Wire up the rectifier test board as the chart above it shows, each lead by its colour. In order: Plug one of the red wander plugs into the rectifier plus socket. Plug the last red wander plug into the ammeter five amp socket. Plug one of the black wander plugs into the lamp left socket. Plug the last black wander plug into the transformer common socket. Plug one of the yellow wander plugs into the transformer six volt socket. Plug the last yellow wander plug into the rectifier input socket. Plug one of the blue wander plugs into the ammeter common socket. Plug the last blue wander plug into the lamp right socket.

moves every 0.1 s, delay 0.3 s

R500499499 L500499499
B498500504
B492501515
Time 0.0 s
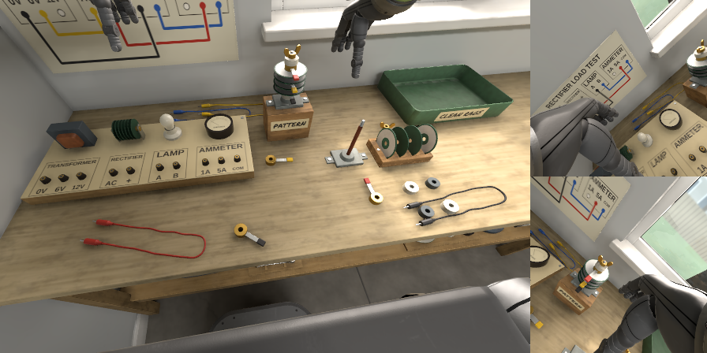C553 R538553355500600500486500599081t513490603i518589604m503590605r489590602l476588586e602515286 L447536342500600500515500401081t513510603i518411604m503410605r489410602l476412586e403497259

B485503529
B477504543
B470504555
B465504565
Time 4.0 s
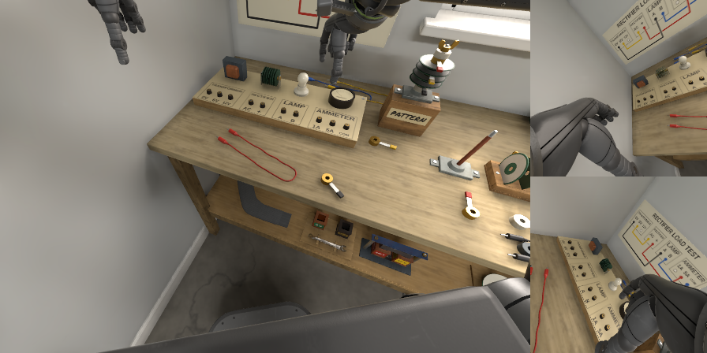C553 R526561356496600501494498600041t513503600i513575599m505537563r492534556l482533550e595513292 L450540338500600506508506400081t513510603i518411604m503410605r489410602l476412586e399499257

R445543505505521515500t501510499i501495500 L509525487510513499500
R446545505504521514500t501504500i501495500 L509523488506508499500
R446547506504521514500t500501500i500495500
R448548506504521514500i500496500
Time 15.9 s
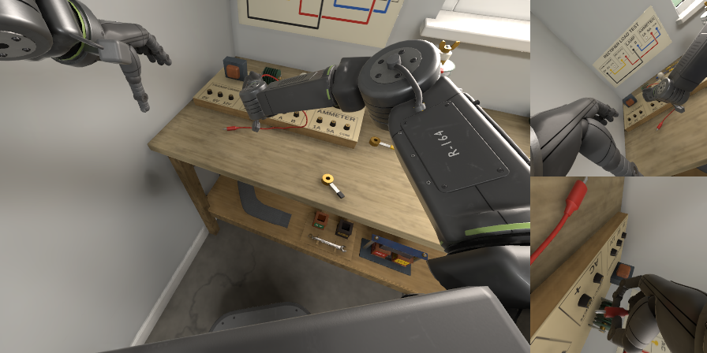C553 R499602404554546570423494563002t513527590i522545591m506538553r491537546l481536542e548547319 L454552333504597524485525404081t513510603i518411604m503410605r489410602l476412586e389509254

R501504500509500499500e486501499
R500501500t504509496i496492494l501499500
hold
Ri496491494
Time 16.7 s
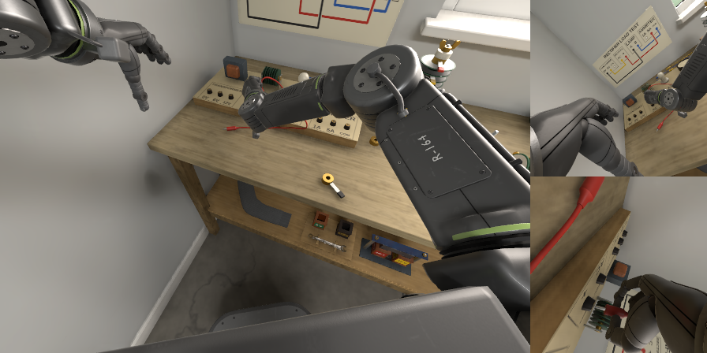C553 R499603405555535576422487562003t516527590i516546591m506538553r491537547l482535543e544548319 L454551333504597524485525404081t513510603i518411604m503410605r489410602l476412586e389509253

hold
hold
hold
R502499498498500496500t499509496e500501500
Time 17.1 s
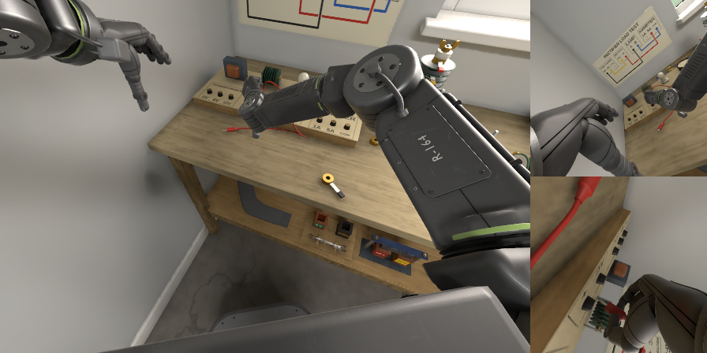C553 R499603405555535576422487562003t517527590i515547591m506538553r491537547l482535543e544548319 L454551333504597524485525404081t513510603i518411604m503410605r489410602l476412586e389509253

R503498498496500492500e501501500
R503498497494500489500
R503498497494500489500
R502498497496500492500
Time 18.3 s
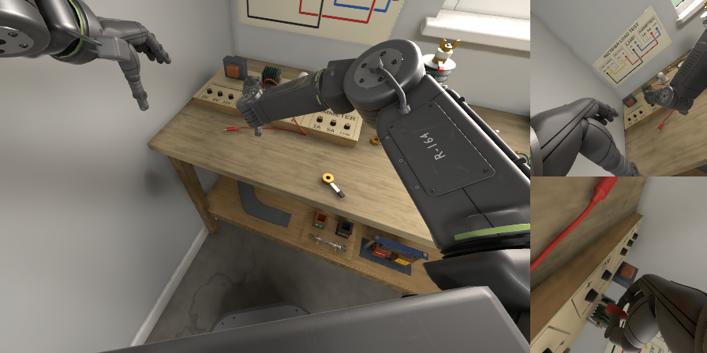C553 R500602404560533573422503562003t516527590i516547591m506538553r491537547l482535543e543546318 L454551333504597524485525404081t513510603i518411604m503410605r489410602l476412586e389509253

R500505498
R501506499
R501507499
R501506499
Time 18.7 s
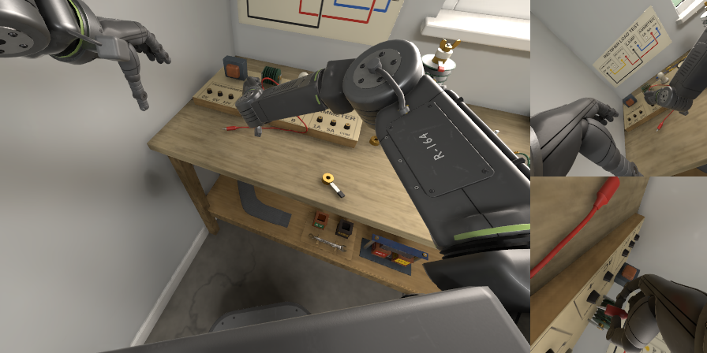C553 R500603404560534573422505562003t514527590i518547591m506538553r491537547l482535543e543547318 L454551333504597524485525404081t513510603i518411604m503410605r489410602l476412586e389509253

hold
hold
hold
R501494499
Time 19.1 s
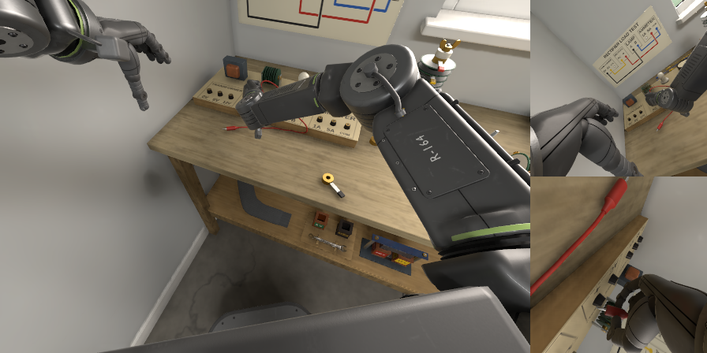C553 R500606404560534572422505562003t513527590i518546591m506538553r491537547l482535543e542548318 L454551333504597524485525404081t513510603i518411604m503410605r489410602l476412586e389509253

R501489499
R501489499
hold
hold
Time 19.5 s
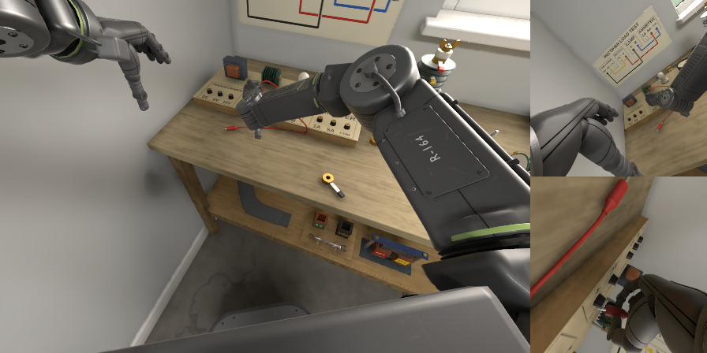C553 R500604404560534573422505562003t513527590i518546591m506538553r491537547l482535543e543547318 L454551333504597524485525404081t513510603i518411604m503410605r489410602l476412586e389509253

hold
hold
R500499500503500503500
R499498501507500505500
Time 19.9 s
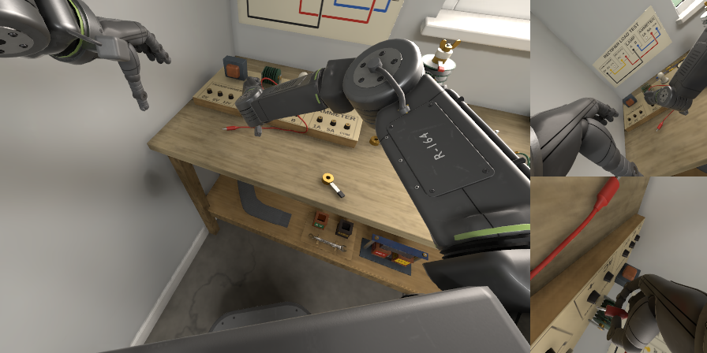C553 R500603404560534572422505562003t513527590i518546591m506538553r491537547l482535543e543546318 L454551333504597524485525404081t513510603i518411604m503410605r489410602l476412586e389509253

R498498502509500507500
R498498502509500508500
R498498501507500506500
hold
hold
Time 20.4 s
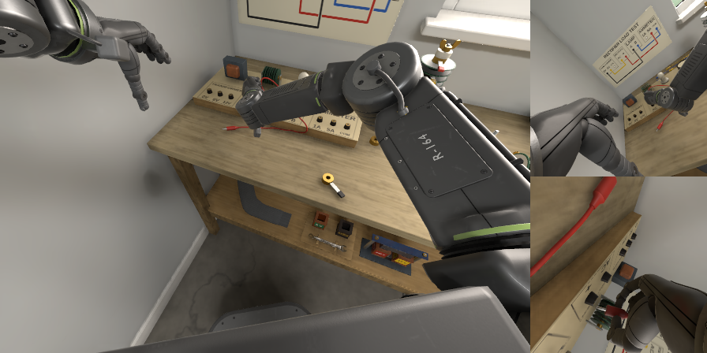C553 R499603405558532575422497562003t513527590i518546591m506538553r491537547l482535543e543548319 L454551333504597524485525404081t513510603i518411604m503410605r489410602l476412586e389509253

hold
Rt503509496
hold
R501500499e496498499
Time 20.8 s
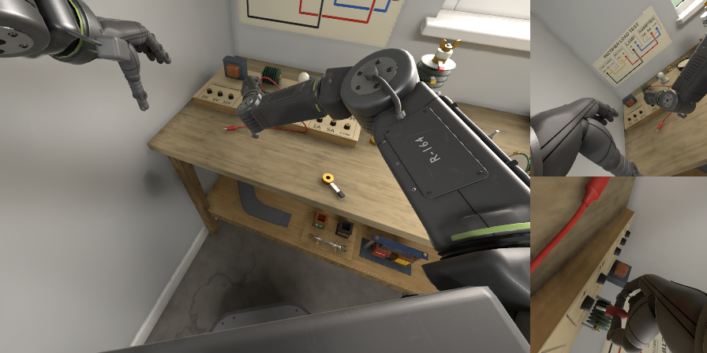C553 R499602405557531576422490562003t513527590i518546591m506538553r491537547l482535543e543549319 L454551333504597524485525404081t513510603i518411604m503410605r489410602l476412586e389509253

R502502498501500501500e496498499
R501503498e494499499
R501505498
R501506499
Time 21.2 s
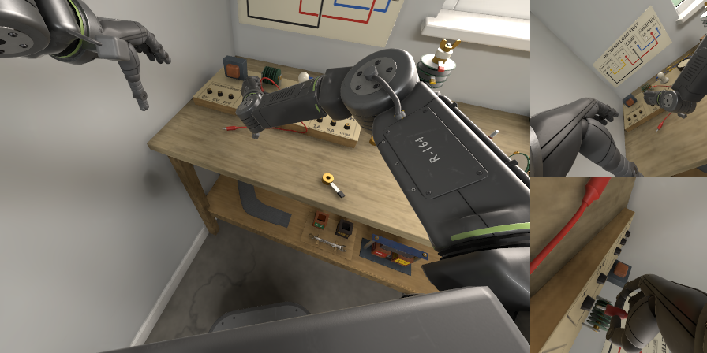C553 R499603405557531576422490562003t514527590i518546591m506538553r491537547l482535543e542549318 L454551333504597524485525404081t513510603i518411604m503410605r489410602l476412586e389508253

R501507499
R501506499
R501499499t503511495i499490493
Rt504513494i500488492
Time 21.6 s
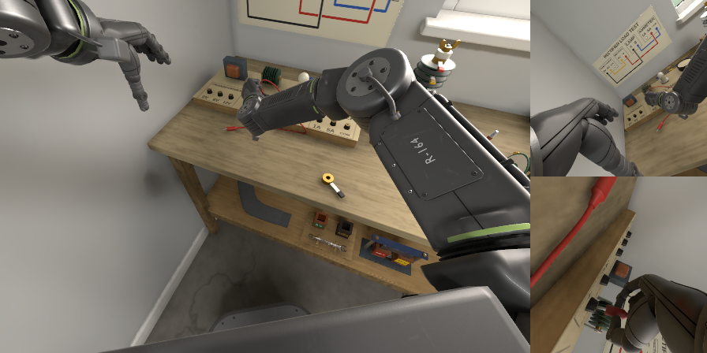C553 R499604405557531576422489562003t514527590i518546591m506538553r491537547l482535543e541549318 L454551333504597524485525404081t513510603i518411604m503410605r489410602l476412586e389509253

hold
Rt504514494i500486492
Ri502487492
hold
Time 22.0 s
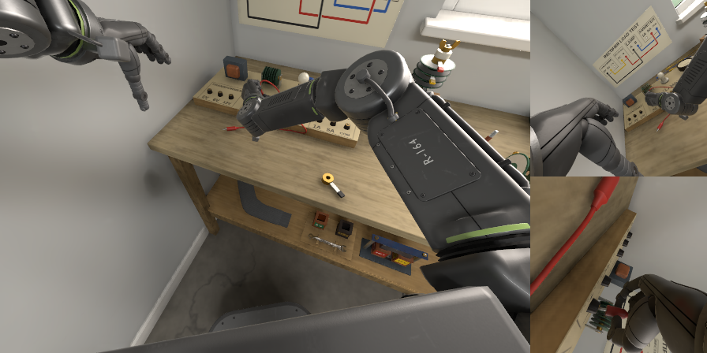C553 R499604405557531576422489562002t513527590i517546591m506538553r491537547l482535543e541549318 L454551333504597524485525404081t513510603i518411604m503410605r489410602l476412586e389509254

Ri502488492r500500499
Rt504512495i502490494
Rt504513494i502489493
R501500499t504517491i503485490
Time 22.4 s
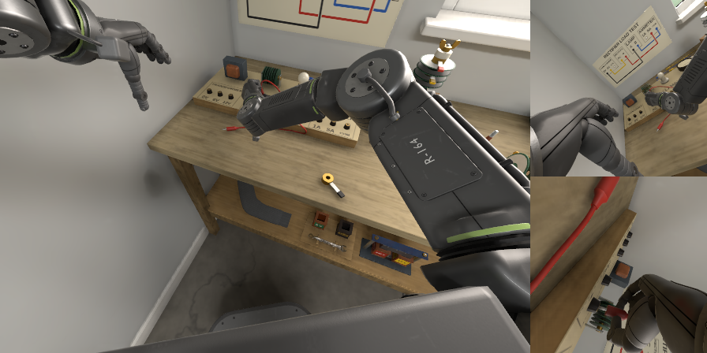C553 R499604405557531576422489562003t513527590i516546591m506538553r491537547l482535543e541549318 L454551333504597524485525404081t513510603i518411604m503410605r489410602l476412586e389509253

R503503497t505522487i504482486
R505506496501500501500e496500500
R505509495502500503500t505517492i503485490m500500499e492498499
R504510496503500504500t505518490i504483488e486497498
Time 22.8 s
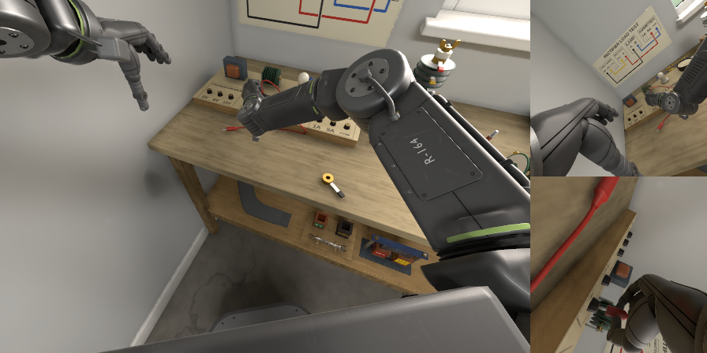C553 R499604405557531576422489562002t513527590i516546591m506538553r491536547l482535542e541549318 L454551333504597524485525404081t513510603i518411604m503410605r489410602l476412586e389509253

R504511497501500502500t505520489i504481486e492502499
R503511498499500500500t505523486i505479483
R503513499497500497500t506524484i506478481m500500501
R503514499
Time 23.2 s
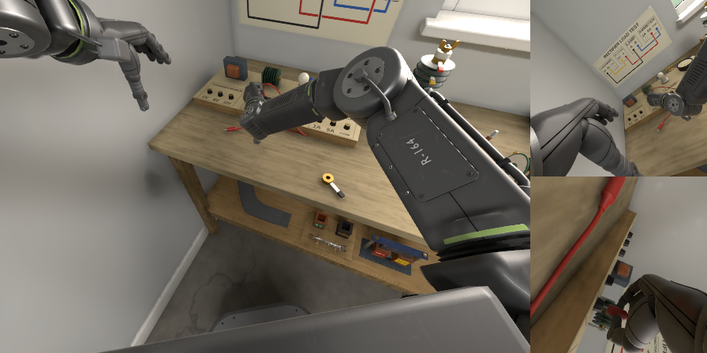C553 R500606404556531577423485562002t514528590i516546591m506538552r491536547l482535542e539548318 L454551333504597524485525404081t513510603i518411604m503410605r489410602l476412586e389509254

Rt506523485e499510501
R502511499498500498500t506523485
hold
hold
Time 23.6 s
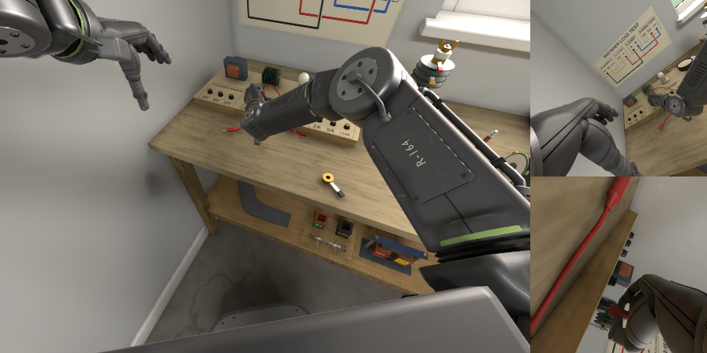C553 R500607405556531577422487562000t512529589i515547591m506538553r491536547l482535542e539549319 L454551334504597525485525404081t513510603i518411604m503410605r489410602l476412586e390509255

hold
R501502499500500500500t506519489i505479485
R500499499t502509496i502490495e504504501
R500498500t500499500i500499500
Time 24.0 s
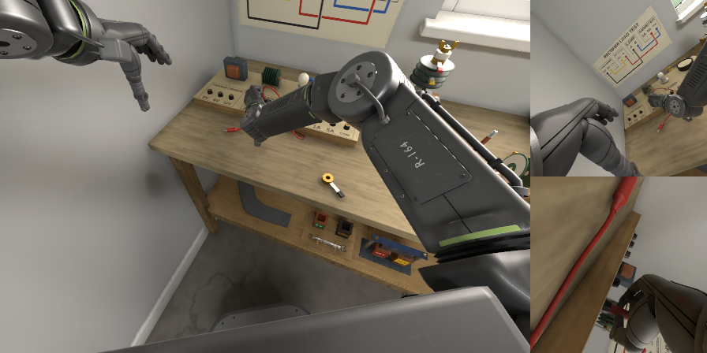C553 R500609405557531576423489562000t511530589i515548591m506538553r491536547l482535542e539549319 L454551334504597524485525404081t513510603i518411604m503410605r489410602l476412586e390509255

Ri500501500
Rt500499499i500501499
Rt500499499i500502499
R501499499t500496500i500504500r500500501
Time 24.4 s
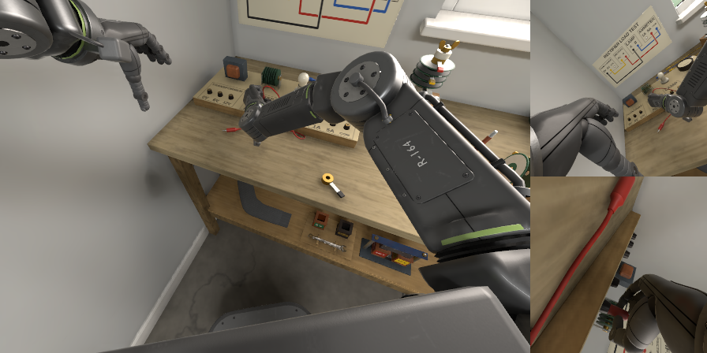C553 R500608404557531576423489562003t512528589i515549592m506538553r491536547l482535542e540550318 L454551334504597524485525404081t513510603i518411604m503410605r489410602l476412586e389509254

Rt501492501i499510500m500499504l500500502
R498496494t502491502i499507500m500500505r500498505l501498503
R495491487t502497501m500500505r500499503l500498505e503494500
R496477474498501504500m500500505r500498505l500499503e518483501
R501462462495502508500t501503500m500499504r500500503l500500502e532469500
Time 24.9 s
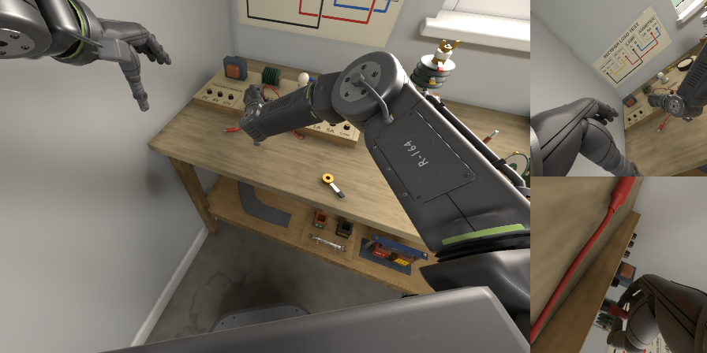C553 R500608404557531576423489562012t512522589i515556592m506537555r492536548l482535543e540549318 L454551333504597524485525404081t513510603i518411604m503410605r489410602l476412586e389509253

R511451454490503515500m500499503l501500501
R521448450487504521500r500500502l500500501
R528448449484504525500l500500501
R533450449483504527500l500500501
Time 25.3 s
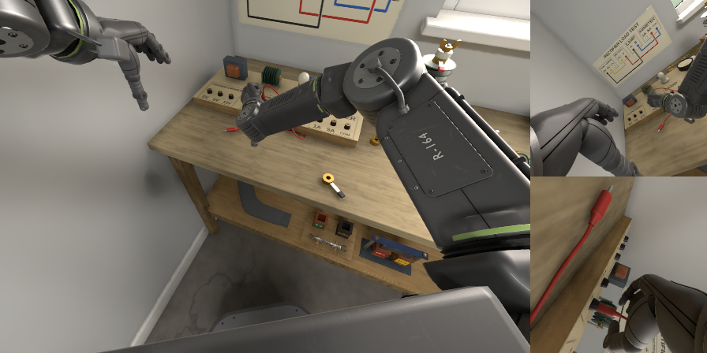C553 R499600395556536575424487563014t514521590i514558592m506536561r492534553l482533547e549540318 L454551333504597524485525404081t513510603i518411604m503410605r489410602l476412586e389509253

R536452449482504528500r500500501l501500501
R538453450482505528500l501500501
R540454450481505528500l500500501
R541455451481505528500l500500501
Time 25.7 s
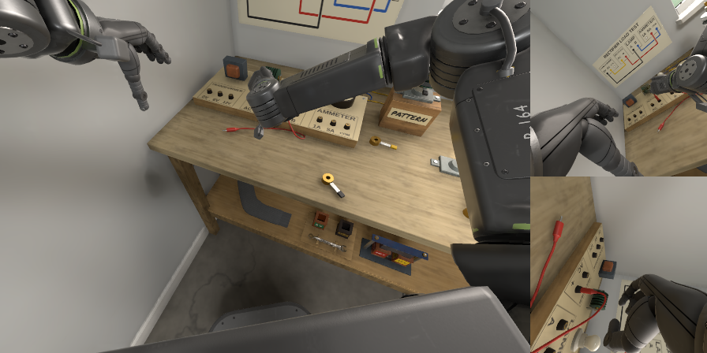C553 R507585379545562564431478569013t514522590i514558592m506536562r492534554l482533548e571526312 L454551333504597524485525404081t513510603i518411604m503410605r489410602l476412586e389509253

R542457451481505528500
R543458452482504528500
R544459452482504527500
R543460453482504526500
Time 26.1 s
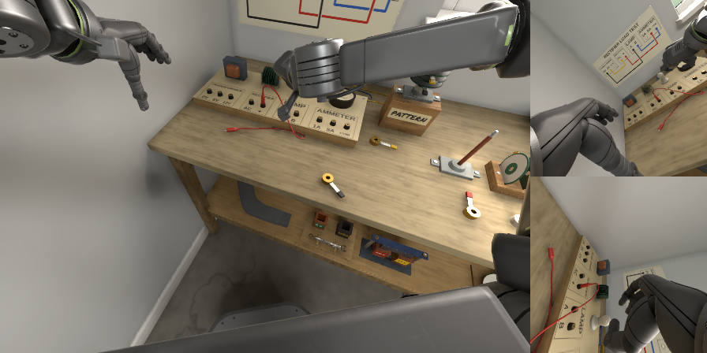C553 R519571362524585547443473578013t514522590i514558592m506536562r492534555l482533550e595523298 L454551333504597524485525404081t513510603i518411604m503410605r489410602l476412586e389509254

R538464458486503521500
R531471465490502514500
R520481477
hold
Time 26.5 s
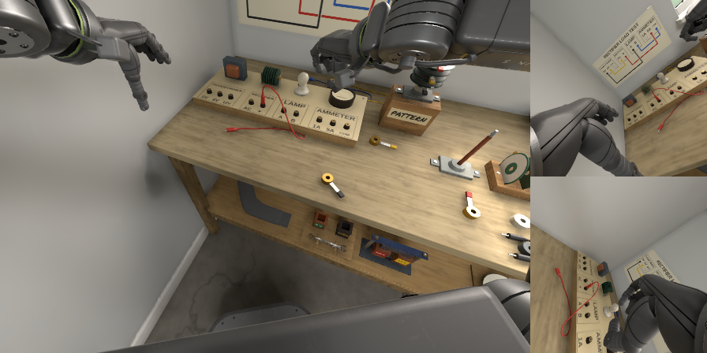C553 R532558346498596529455474585013t514522590i514558592m506536562r492534555l482533550e614529280 L454551334504597524485525404081t513510603i518411604m503410605r489410602l476412586e389509254

hold
hold
hold
hold
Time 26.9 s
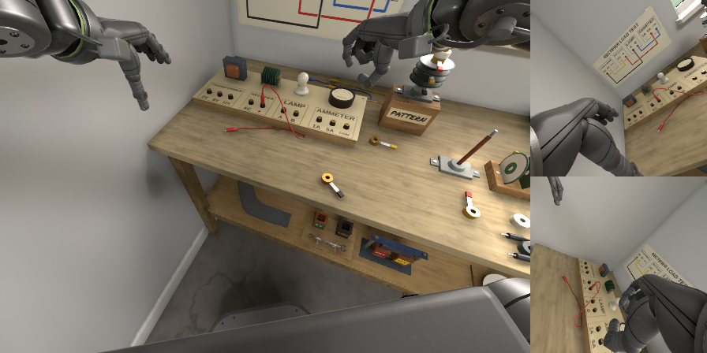C553 R538552339490597523458475587013t514522590i514558592m506536562r492534555l482533550e618533274 L454551334504597524485525404081t513510603i518411604m503410605r489410602l476412586e389509254

hold
hold
R499500498
hold
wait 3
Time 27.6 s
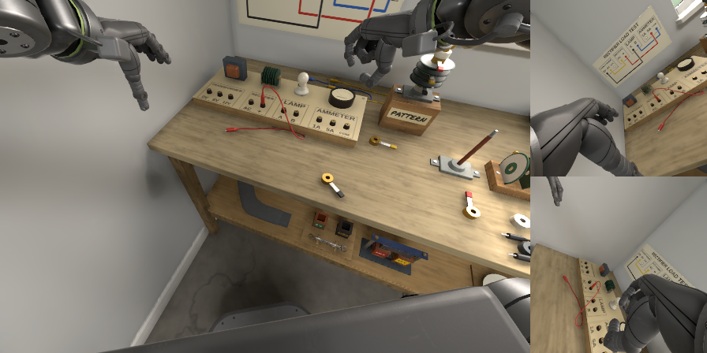C553 R539552339490597522458475588013t514522590i514558592m506536562r492534555l482533550e618532274 L454551334504597524485525404081t513510603i518411604m503410605r489410602l476412586e389509254

L500501499
L500503499
hold
hold
hold
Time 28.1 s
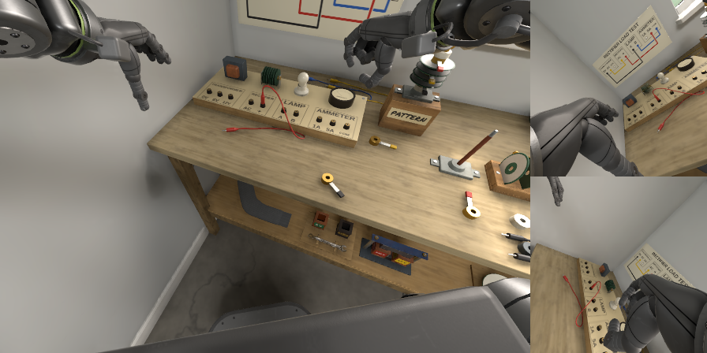C553 R538552339490597522458475588013t514522590i514558592m506536562r492534555l482533550e618532274 L454551334504597524485525404081t513510603i518411604m503410605r489410602l476412586e389509254

hold
hold
L499500499
L498500498
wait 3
L500499499
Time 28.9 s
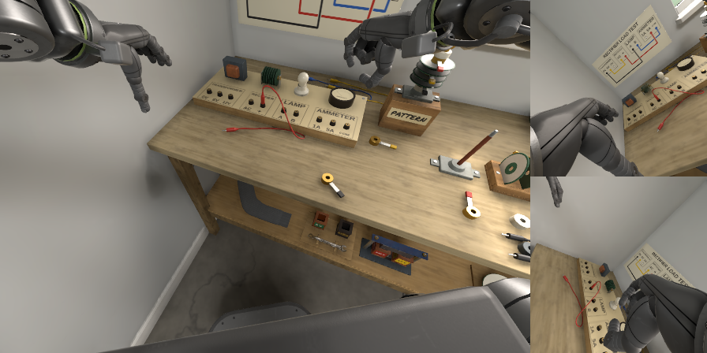C553 R538552339490597522458475588013t514522590i514558592m506536562r492534555l482533550e618532274 L454552334504597524485525404081t513510603i518411604m503410605r489410602l476412586e389509254

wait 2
R482511511499503501500e487486516
R464522522498507501500e473475533
R449532531496512502500
R444536534495517503500
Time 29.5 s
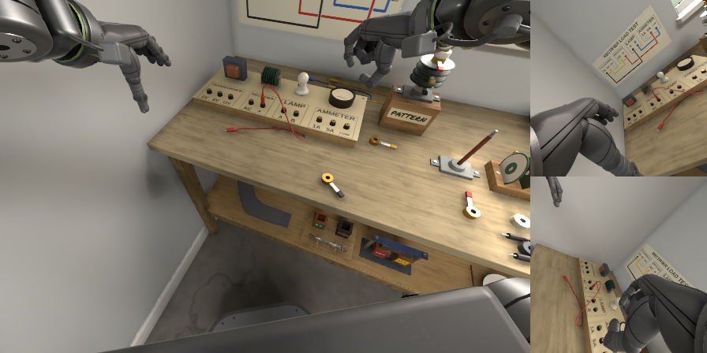C553 R538553340489597522459475588013t514522590i514558592m506536562r492534555l482533550e617532275 L454552334504597524485525404081t513510603i518411604m503410605r489410602l476412586e388509254

R443538534495520504500
R444540533495522504500
R445541533495522504500
R445542533494522504500
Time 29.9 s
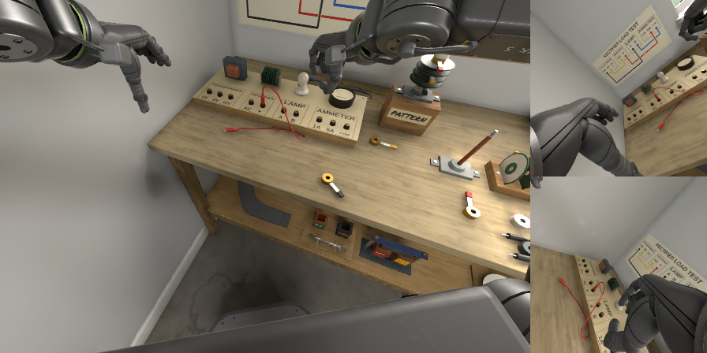C553 R521564351491598518475480595013t514522590i514558592m506536562r492534555l482533550e602522292 L454552333504597524485525404081t513510603i518411604m503410605r489410602l476412586e389509254

R446543533494522505500e424511541
R447545532494523505500
R450547531494523505500
R452550529494523504500
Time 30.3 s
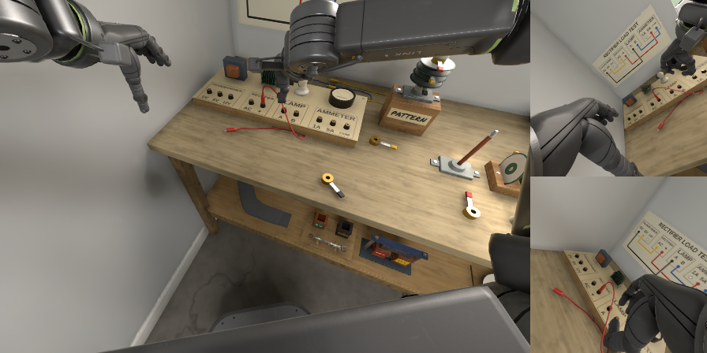C553 R503578362490599513500487599013t514522590i514558592m506536562r492534555l482533550e578523308 L454552333504597524485525404081t513510603i518411604m503410605r489410602l476412586e389509254

R455553527494523504500
R459555524495522504500
R468553518497517503500
R479546511498511502500
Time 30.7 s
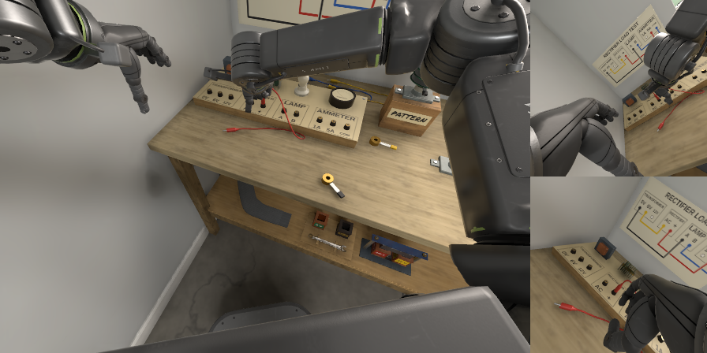C553 R487594372489599508526496596013t514522590i514558592m506536562r492534555l482533550e554532316 L454552333504597524485525404081t513510603i518411604m503410605r489410602l476412586e389509254

R489531506
L502499499500500501500
hold
hold
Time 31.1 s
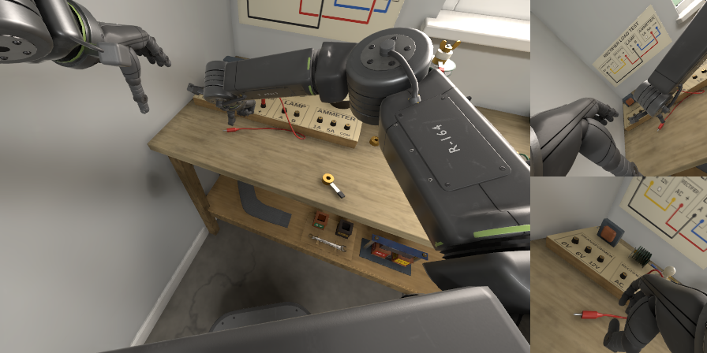C553 R479610377488599505541500591013t514522590i514558592m506536562r492534555l482533550e539545318 L454552333504597524485525404081t513510603i518411604m503410605r489410602l476412586e389509253

hold
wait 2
L502499499
L503499499
hold
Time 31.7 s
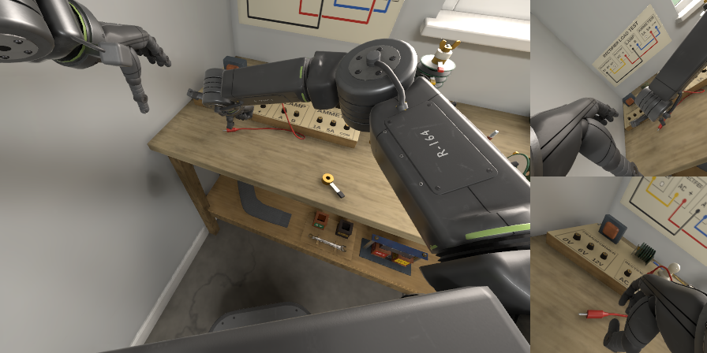C553 R478611378487599506542500591013t514522590i514558592m506536562r492534555l482533550e538546318 L454552333504597524485525404081t513510603i518411604m503410605r489410602l476412586e389509254

hold
hold
R503495500501492506500
R504492502502484511500
R507493506502478515500
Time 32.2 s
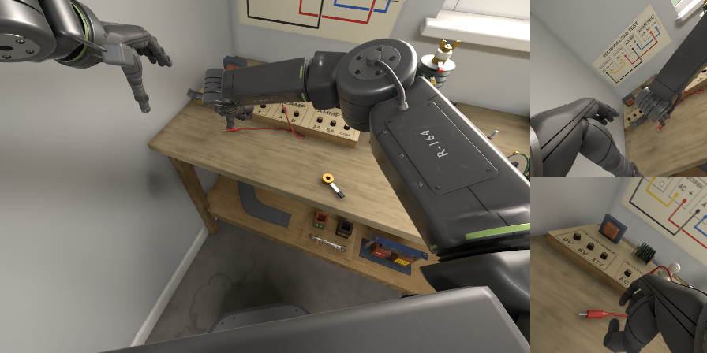C553 R478611378487599506542500591013t514522590i514558592m506536562r492534555l482533550e538546318 L455552333504597524485525404081t513510603i518411604m503410605r489410602l476412586e389509254

R509498508502476517500
R509505509502475517500
R507510508502475518500
R506513506502475517500
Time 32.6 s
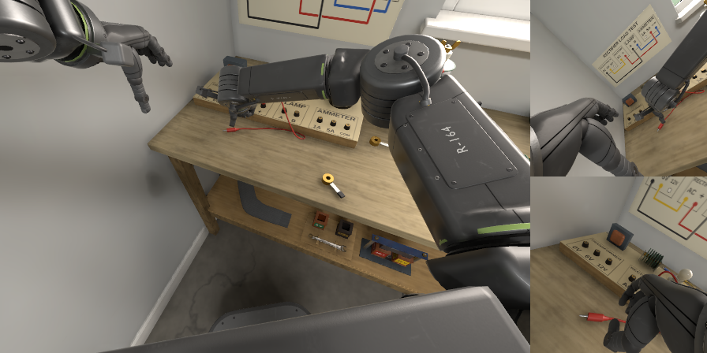C553 R479609379473596504522502598013t514522590i514558592m506536562r492534555l482533550e550545319 L455552333504597524485525404081t513510603i518411604m503410605r489410602l476412586e389509254

R505514504502477517500
R504510502503484512500
hold
R501501500501497503500
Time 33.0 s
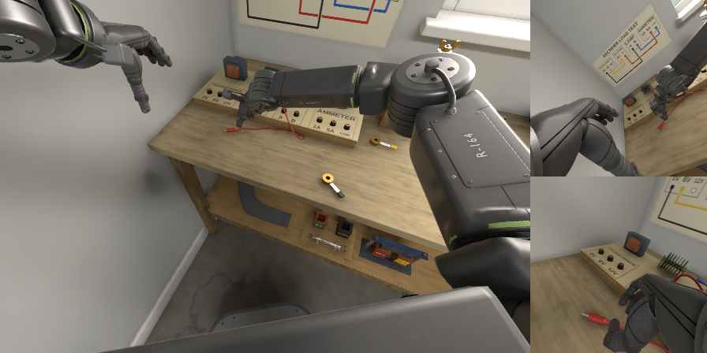C553 R480613381456589495493502600013t514522590i514558592m506536562r492534555l482533550e561552318 L455552333504597524485525404081t513510603i518411604m503410605r489410602l476412586e389509254

R501500499
hold
hold
R494506498
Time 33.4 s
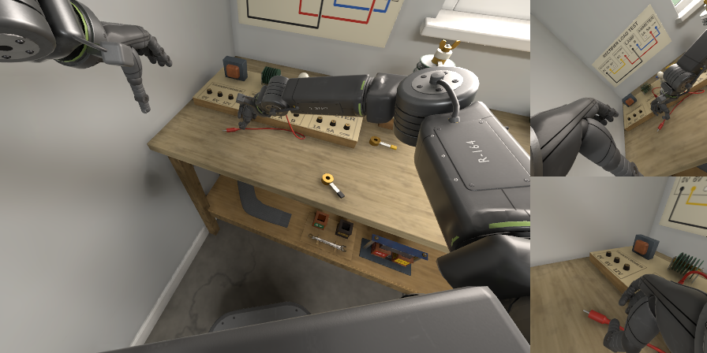C553 R480614382450587493486500599013t514522590i514558592m506536562r492534555l482533550e563554318 L455552333504597524485525404081t513510603i518411604m503410605r489410602l476412586e389509254

R488512497
R482518496
R481518496
R487516497
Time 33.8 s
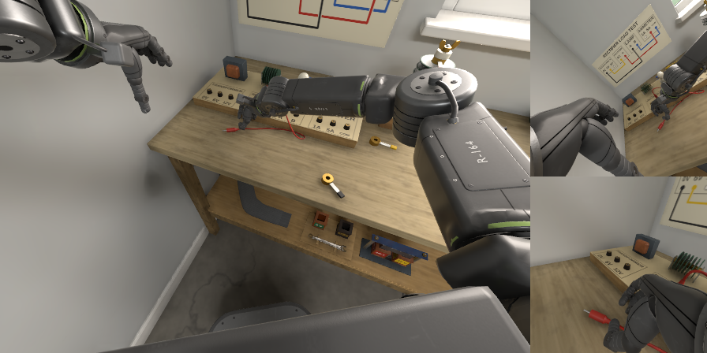C553 R479616382450586493486500599013t514522590i514558592m506536562r492534555l482533550e562555318 L455552333504597524485525404081t513510603i518411604m503410605r489410602l476412586e389509254

R493512497
hold
hold
R501500499
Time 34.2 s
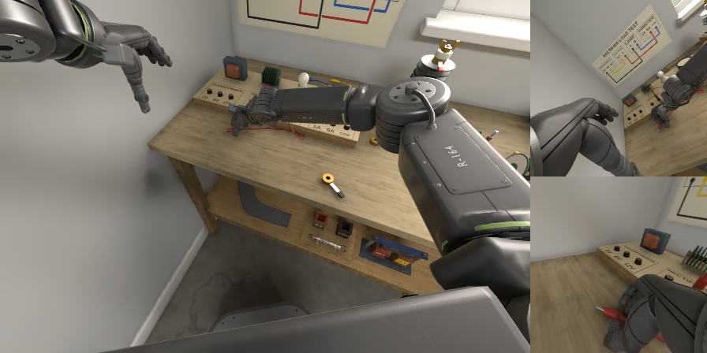C553 R474622381450587493486500599013t514522590i514558592m506536562r492534555l482533550e557559318 L455552333504597524485524404081t513510603i518411604m503410605r489410602l476412586e389509254

hold
hold
hold
hold
